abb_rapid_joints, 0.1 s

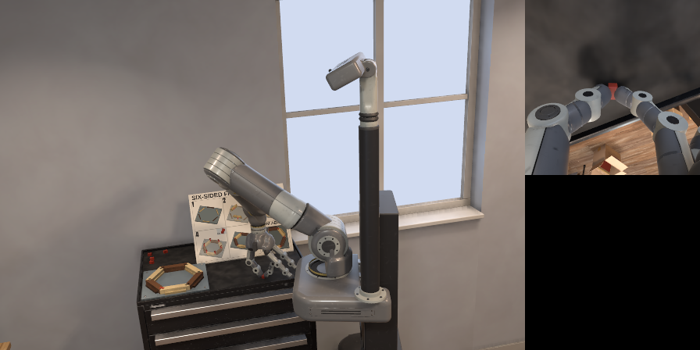R joints -4 50 -63 127 49 56 73, 326 -316 26, -3 1 -100, -98 18 3, 3, tips 0 -14 177, 30 124 157, 0 12 179, -30 121 160. Torso joints 892. Base. Camera 15 1476 1007, 15 -94 -30, -99 -13 -7
MoveAbsJ [-3.8,50.1,-62.7,126.9,49.0,56.2,73.1], vmax, fine, tool0;
g_MoveTo 2.6;
Set_thumb [0.0,-13.6,176.8];
Set_index [30.3,124.4,157.0];
Set_middle [0.0,12.3,179.3];
Set_ring [-30.3,121.1,160.2];
Set_torso [892.3];
Set_base [0.0,0.0,0.0];

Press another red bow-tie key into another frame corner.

MoveAbsJ [-3.8,50.1,-62.6,126.8,49.1,56.2,73.1], vmax, fine, tool0;
g_MoveTo 0.0;
Set_thumb [0.0,-8.8,173.7];
Set_index [30.3,119.9,161.0];
Set_middle [0.0,3.4,174.6];
